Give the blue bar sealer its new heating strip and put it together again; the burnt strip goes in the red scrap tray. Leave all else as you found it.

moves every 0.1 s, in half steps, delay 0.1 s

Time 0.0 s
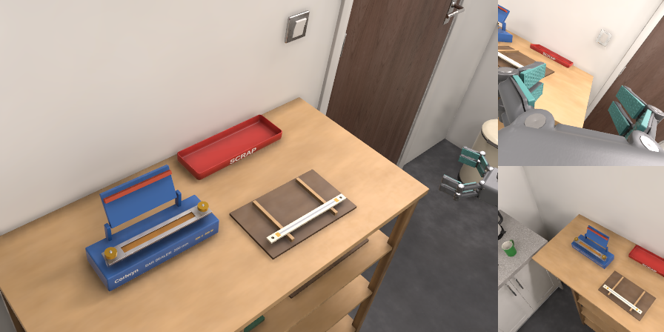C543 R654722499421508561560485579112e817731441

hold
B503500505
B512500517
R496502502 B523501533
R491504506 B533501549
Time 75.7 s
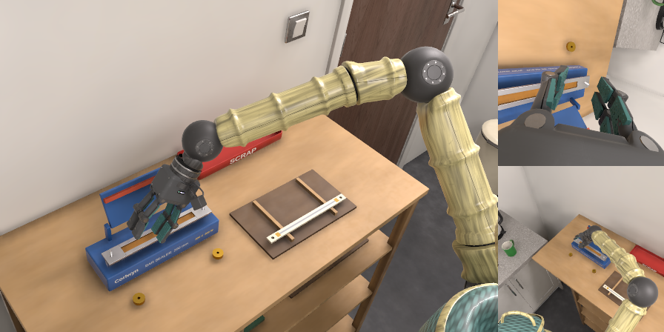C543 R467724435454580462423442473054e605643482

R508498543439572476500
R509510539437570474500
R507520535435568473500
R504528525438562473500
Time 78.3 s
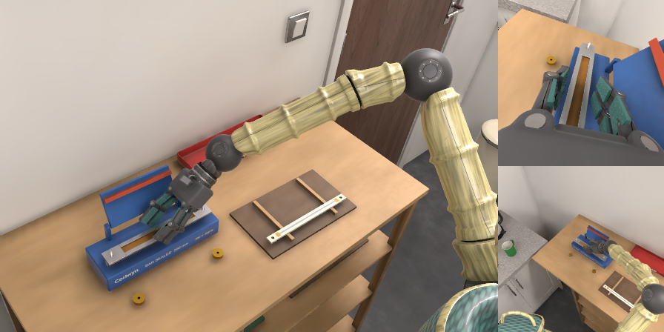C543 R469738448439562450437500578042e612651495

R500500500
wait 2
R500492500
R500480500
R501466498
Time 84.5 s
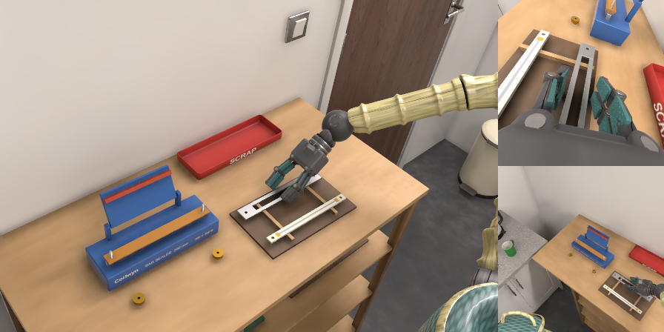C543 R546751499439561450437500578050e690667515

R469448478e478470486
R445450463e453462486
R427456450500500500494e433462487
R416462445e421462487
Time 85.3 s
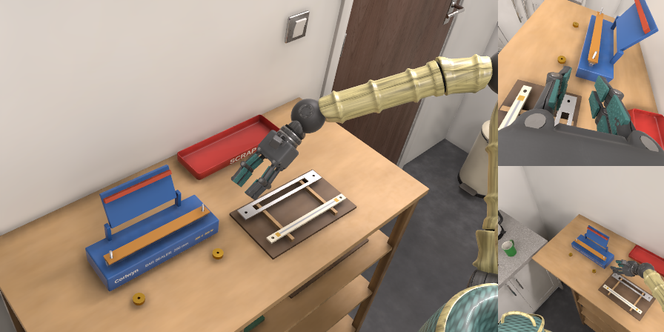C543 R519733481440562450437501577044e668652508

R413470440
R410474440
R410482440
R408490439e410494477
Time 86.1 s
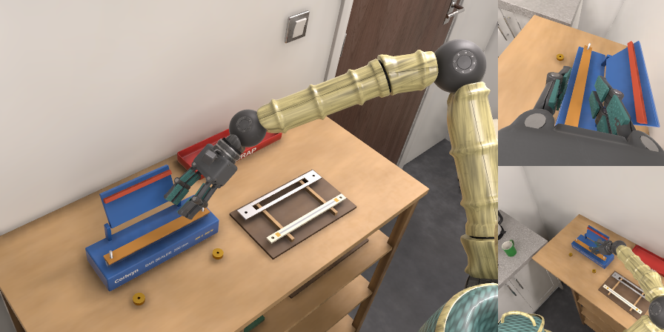C543 R480726455440562450437501577044e628644495

R442526464
R467534481
R486532492
R497520498
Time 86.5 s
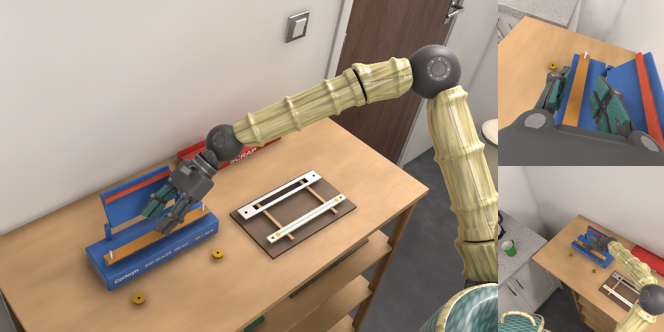C543 R469732448440562450437500577044e614646491

R500508500
R500504500
hold
hold
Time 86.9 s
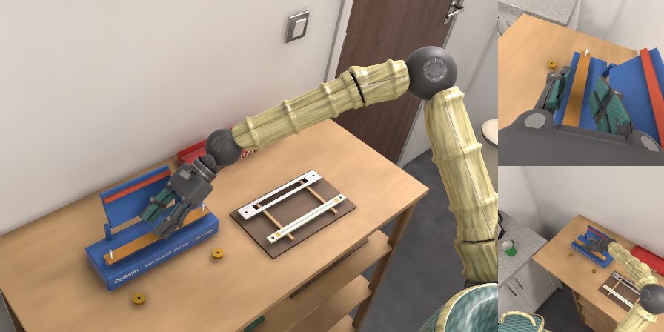C543 R469734447439562450437500578044e613648492

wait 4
R500500500
hold
hold
R500506500
R502512501
R502518501
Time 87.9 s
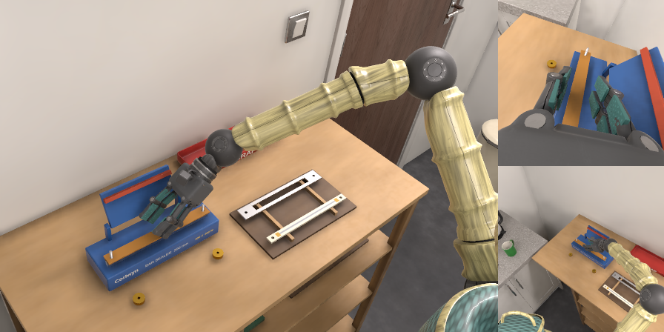C543 R469735448439562450437500578044e613648493

R500518500
R500516497
R500512497e497512510
R500508500
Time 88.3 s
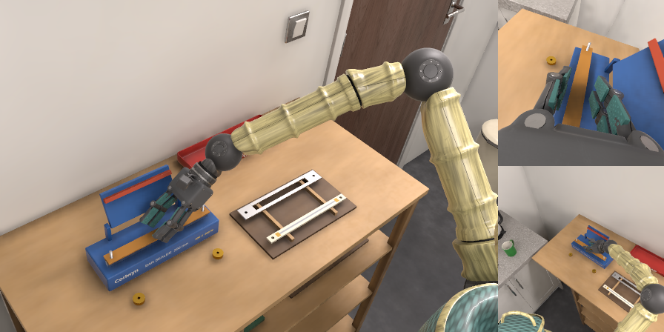C543 R469738448439562450437500578044e612650494

R502506501
hold
hold
R500500500500500500472
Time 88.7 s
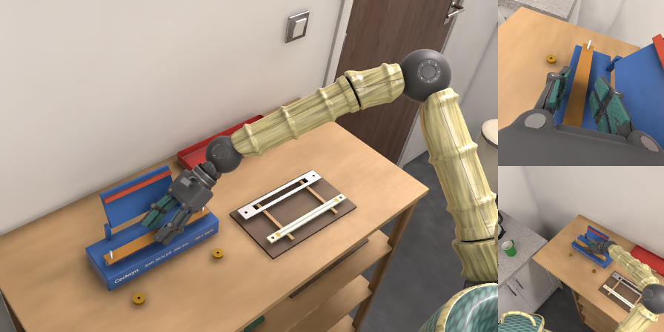C543 R469740448439562450437500578044e612652495

hold
hold
hold
hold
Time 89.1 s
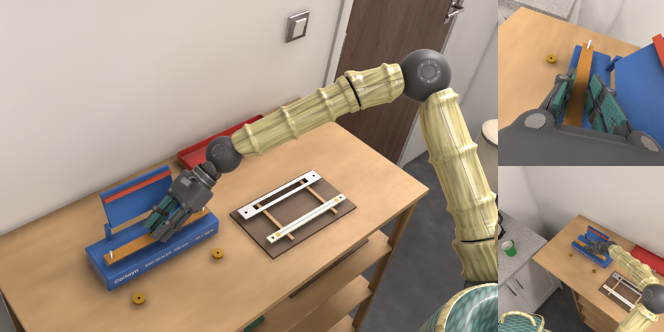C543 R469740448439562450437500578027e612652496

hold
R498490499
R498478499
R501468498
R501464498
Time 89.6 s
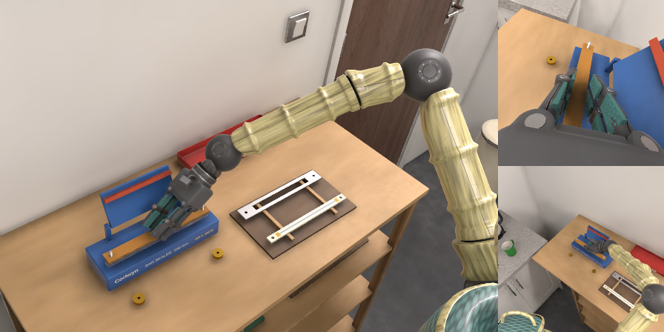C543 R469738448439562450437500578027e612650495

R500460500
R503460502
R523466509
R548472519
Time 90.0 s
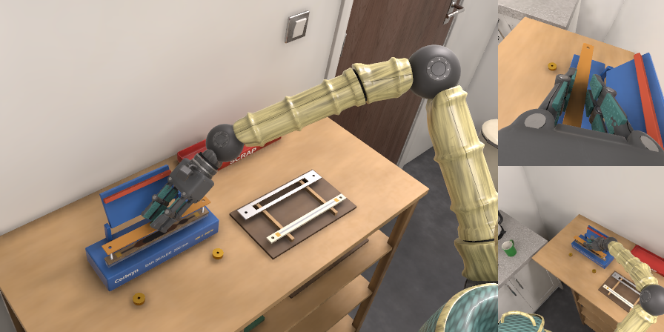C543 R470730448439562450437500578027e615646492

R573484533
R591494541
R599498544e598500531
R601500545e602502529
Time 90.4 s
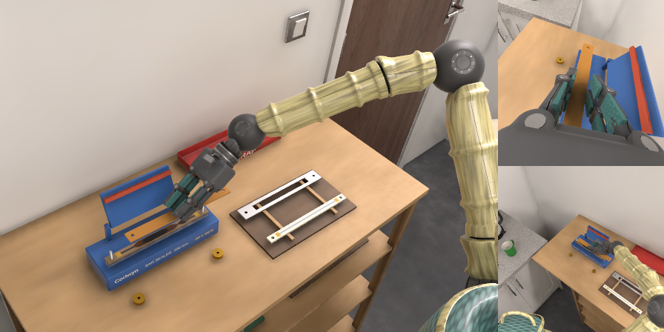C543 R484726454438561451437500578027e630643495

R601502545e601504524
R599504544e599506520
R599510544e598510518
R599518544e599516517
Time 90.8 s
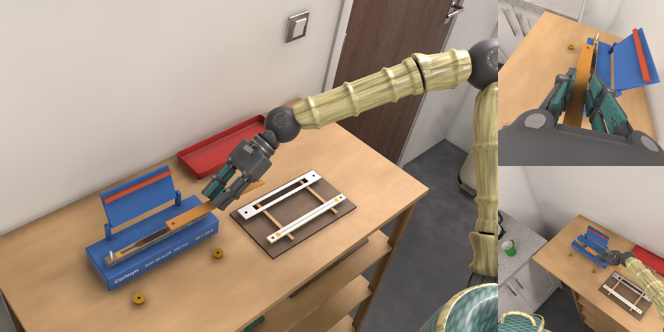C543 R505726464438561450437500578027e652645502

R596528544e593522515
R596536544e593528515
R596538542e591530514
R596540542e589532510
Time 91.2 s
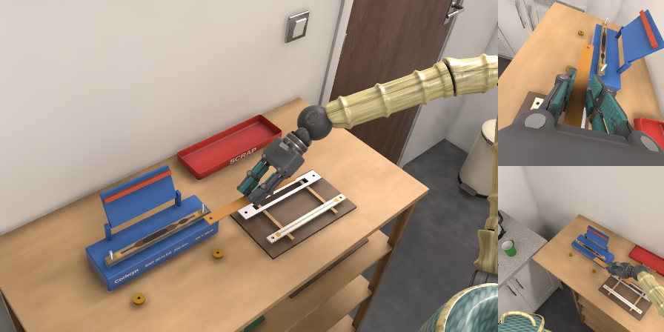C543 R526731474438561450437500578027e673650506

R593540542e589534507
R591542541e586536503
R579548534e571536504
R562552527e553534506
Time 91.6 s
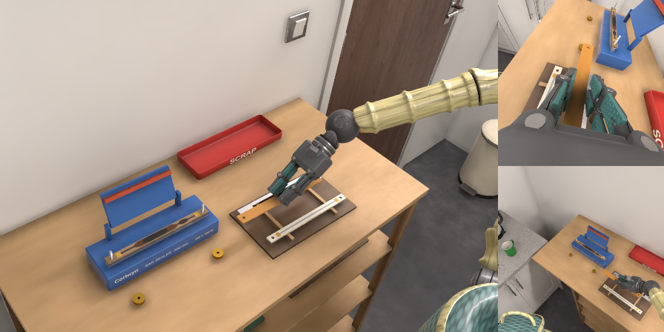C543 R546740483438561450437500578027e693658508

R537550517e524524508
R516542509e506516509
R505530503e496510509
R500518500e495506506
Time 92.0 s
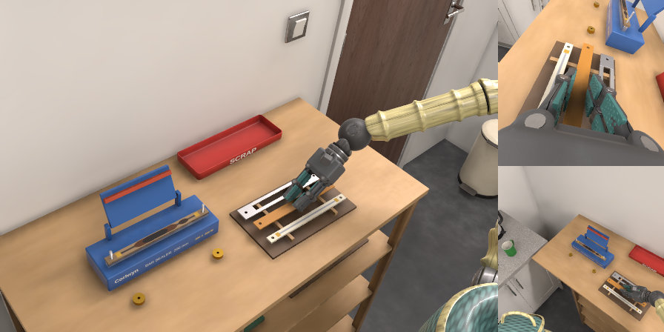C543 R555750487439561450437500578027e700665510

R501510498e496502502
Re497502500
hold
hold
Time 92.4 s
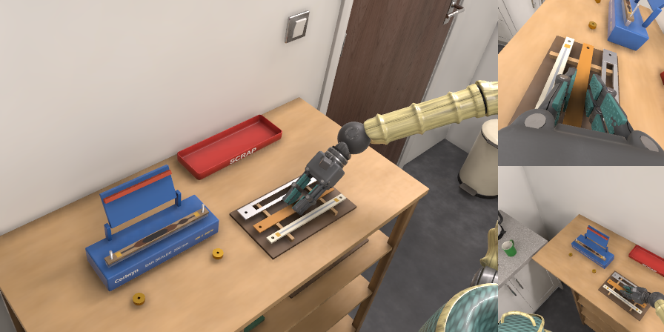C543 R555752488439561450437500578027e700666511

R498504499501500498513
hold
hold
hold
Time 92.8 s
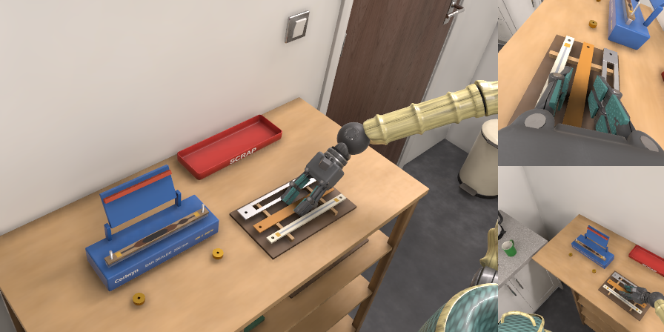C543 R555753488439562450437500578040e699665511

hold
hold
R498484499
R497468498
R483452490
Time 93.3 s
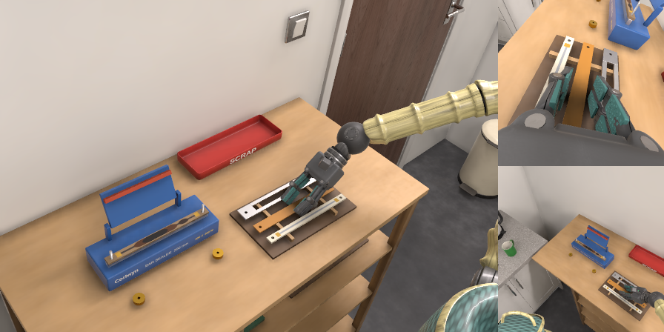C543 R555752488439562450437500578040e699664510

R464444482e477476491
R438450473e451472497
R420458464499500502496e427466499
R407462458e411464497
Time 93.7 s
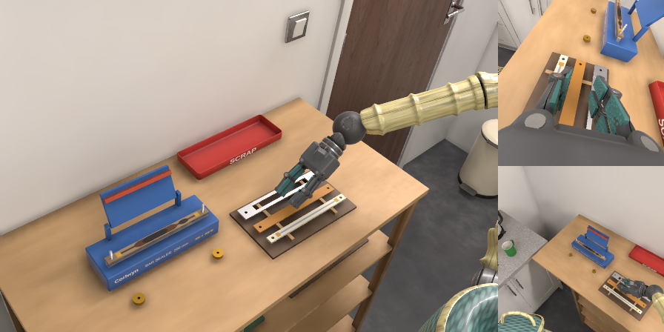C543 R548741484439562451437500578040e694658508

R404464456e407466495
R405464454e407470492
R402464454e408472488
R401466456e407474485
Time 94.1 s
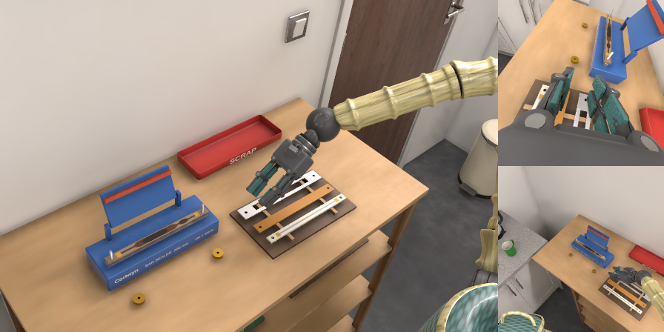C543 R528734475440562450437501577036e673650506

R399468455e405478481
R401474453e405482481
R402482454e405488481
R399488455e401494480
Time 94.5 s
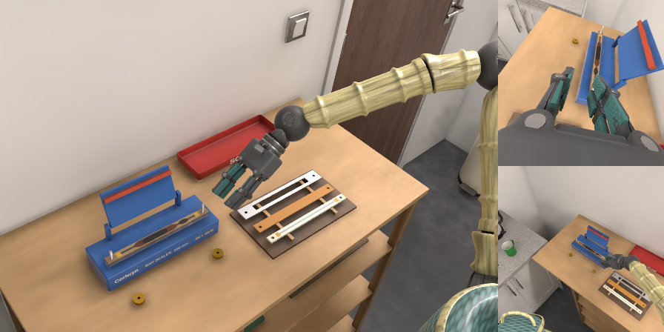C543 R507727465440562450437501577036e653645501

R397496455e399500479
R397500455e399504476
R401504456e403506474
R415514461e414514480
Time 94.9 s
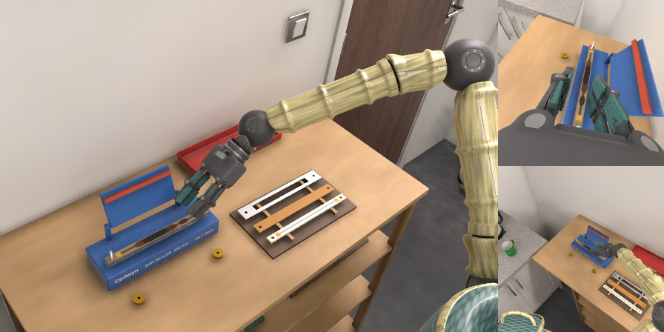C543 R485726455440562450437501577036e631643496

R432526468
R458532482
R482532494
R496522499
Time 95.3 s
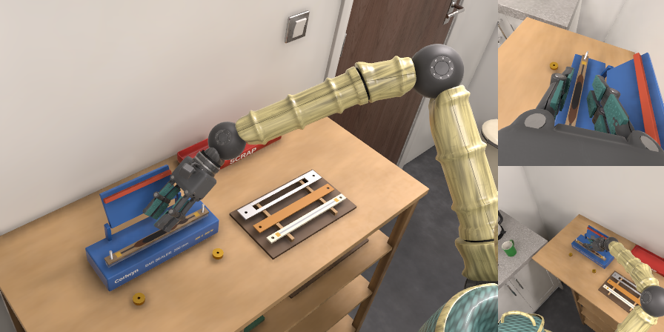C543 R470731448440562450437501577036e615647492

R499510502
hold
hold
hold
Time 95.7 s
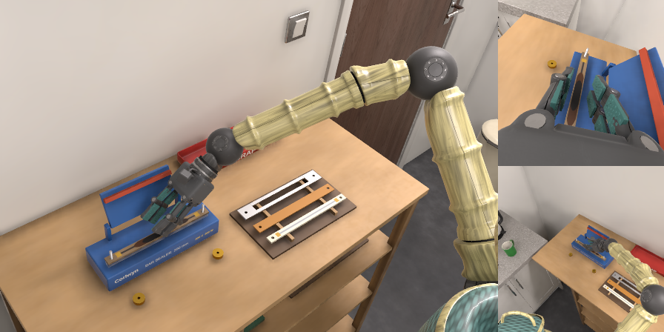C543 R470734448439562450437500578036e613648493

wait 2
R500506500
R500514500
R498518499
R500518497
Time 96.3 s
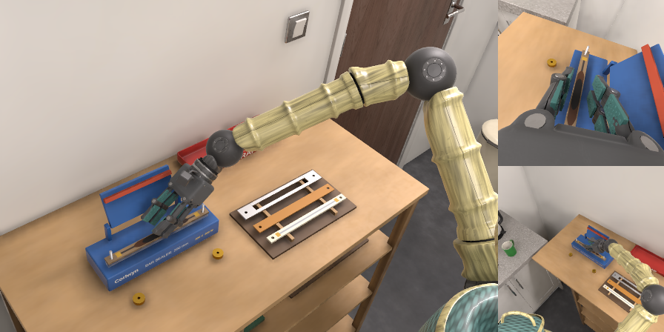C543 R470736448439562450437500578036e613649494

R501516498
R500514500
R500510500
hold
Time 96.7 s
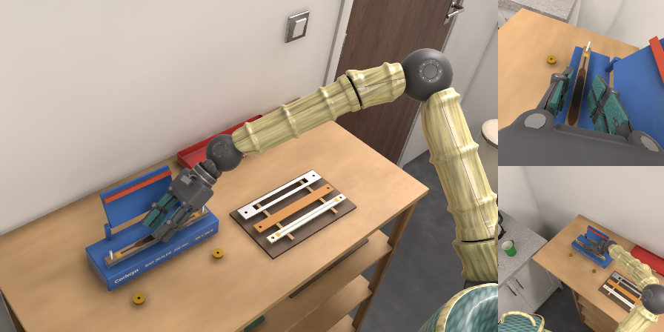C543 R470739448439562450437500578036e612651495

hold
R500500500502500501473
hold
hold
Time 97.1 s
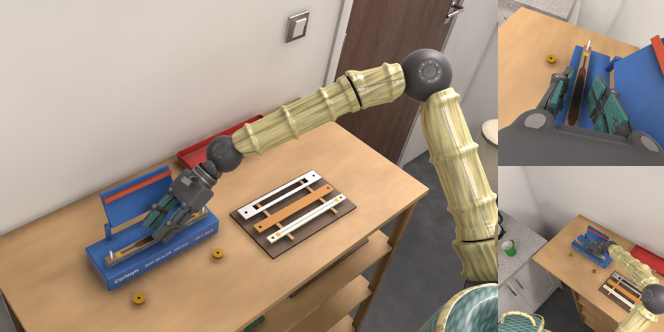C543 R470739448439562451437500578031e612651495

hold
hold
hold
R501490498
R501480498
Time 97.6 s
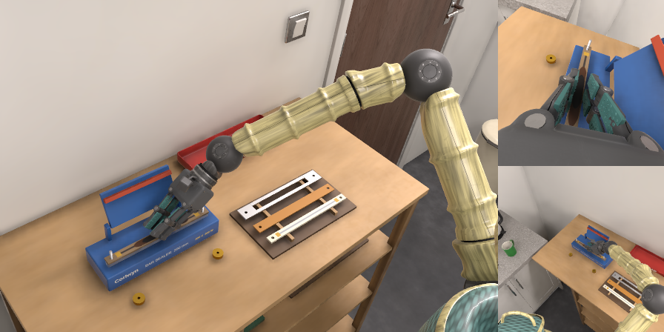C543 R470739448439562451437500578019e612651495

R501470498
R498464499
R498456499
R502450501
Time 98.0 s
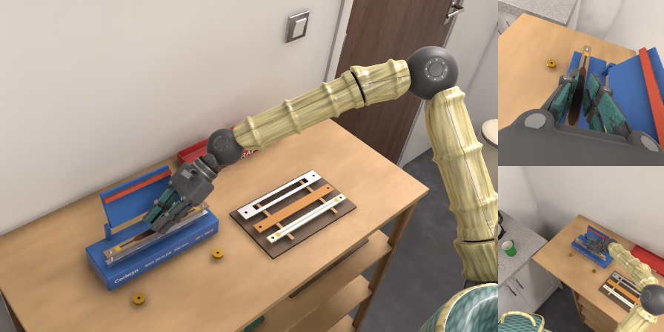C543 R470733448439562451437500578019e614648493

R508438516e526478491
R514426532e536476494
R521420547e543476494
R525422555500502500500e547478497
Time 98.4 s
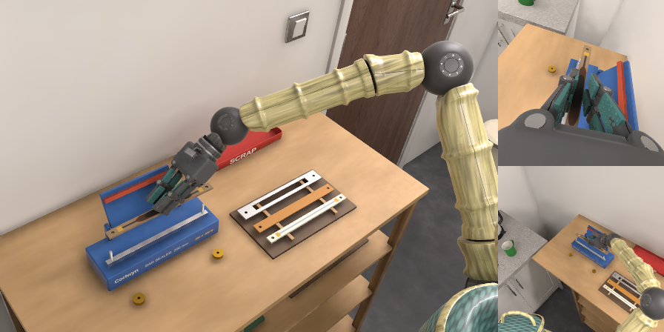C543 R472719453439562451437500578019e619643491

R529438565
R532456575
R536476587
R538492594500502500500
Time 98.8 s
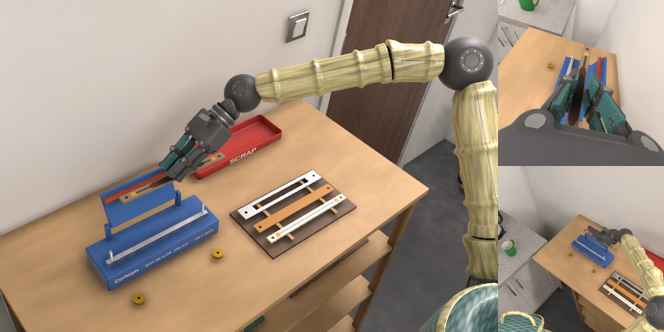C543 R478707468438562451438499578019e629640492

R540498598e543522536
R542498596e540526536
R540500595e537524531
R540502595e533522529
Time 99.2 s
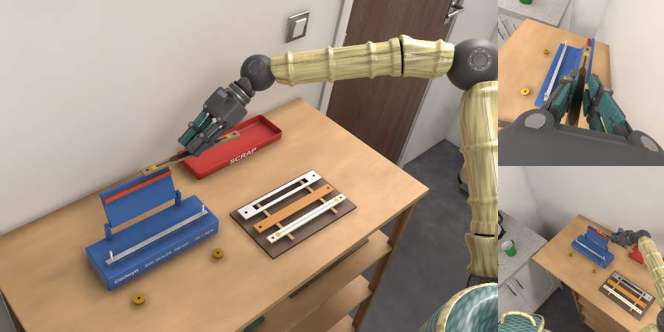C543 R487706489438561452438499579019e638644499

R541504594500502500500e532524528
R540510595e531528529
R536524590e525532530
R534540583e519534531
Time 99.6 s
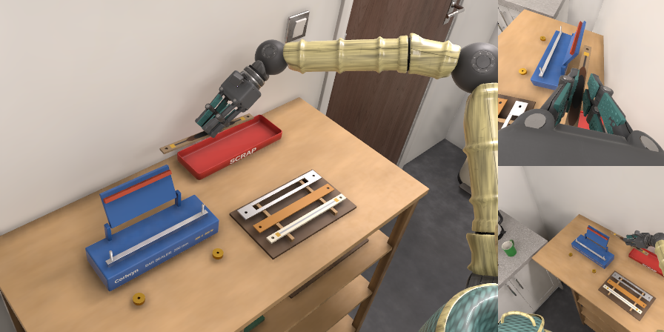C543 R495708509437561452439499579019e646650506

R531556577503502500500e518540533
R532564575
R532566572
R529566573500502500500
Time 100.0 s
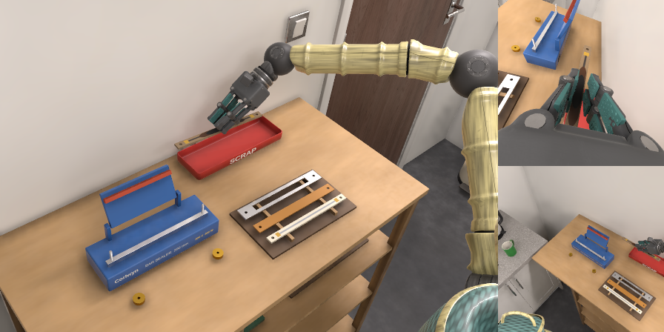C543 R502720526437561453440499580019e650658513

R529568573
R532568572
R529564565
R523558554
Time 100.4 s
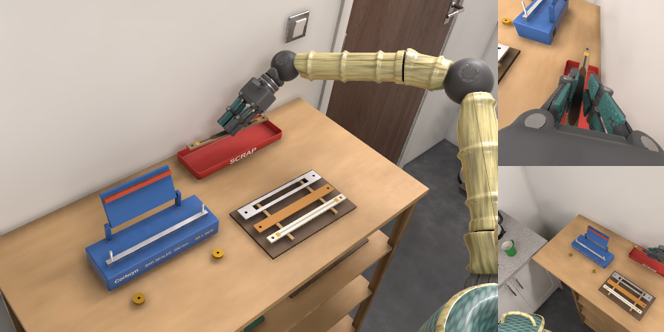C543 R509735542436561453440499580019e651668519

R514546535e504532518
R508530520
R504514508
R500506500
